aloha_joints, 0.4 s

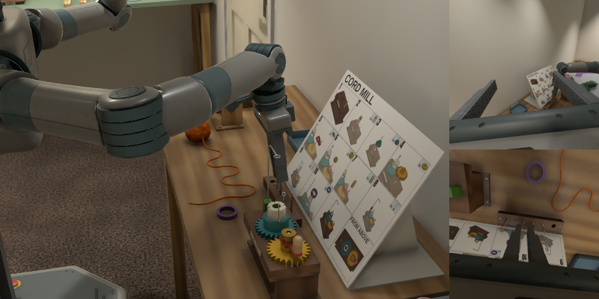R joints 104 55 -100 99 -88 84 -137, 646 -363 92, 15 0 -99, -1 100 0, 14. L joints 73 53 -16 139 -102 67 45, 499 159 469, 68 -73 -7, -72 -68 12, 128. Torso joints 570. Base. Camera 320 -1430 727, 17 87 -46, 98 -20 -2
[1.282, 0.921, -0.287, 2.426, -1.772, 1.165, 0.792, 1.00, 1.808, 0.957, -1.739, 1.729, -1.541, 1.466, -2.383, 0.11, 0.570, 0.000, 0.000, 0.000]

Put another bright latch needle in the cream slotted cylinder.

[1.283, 0.921, -0.287, 2.426, -1.772, 1.165, 0.791, 1.00, 1.791, 0.956, -1.743, 1.725, -1.548, 1.452, -2.385, 0.11, 0.570, 0.000, 0.000, 0.000]
